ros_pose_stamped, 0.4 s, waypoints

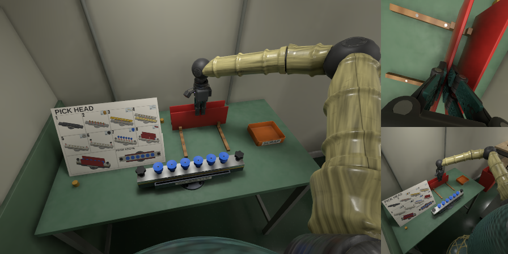R 791 -352 976, 0 0 -100, 98 -19 0, 6. Base. Head -22 44. Camera 127 -32 1575, 67 -27 -70, -38 -93 0
pose: {position: {x: 0.7909, y: -0.3517, z: 0.9757}, orientation: {x: -0.772, y: -0.635, z: -0.001, w: 0.000}}
gripper: {position: 0.0055}
base: {forward: 0.0000, left: 0.0000, turn_left: 0.000}
head: {pan: -0.384, tilt: 0.768}

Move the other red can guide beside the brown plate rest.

pose: {position: {x: 0.7905, y: -0.3505, z: 0.9760}, orientation: {x: -0.772, y: -0.635, z: -0.002, w: 0.000}}
gripper: {position: 0.0323}
base: {forward: 0.0001, left: 0.0000, turn_left: 0.000}
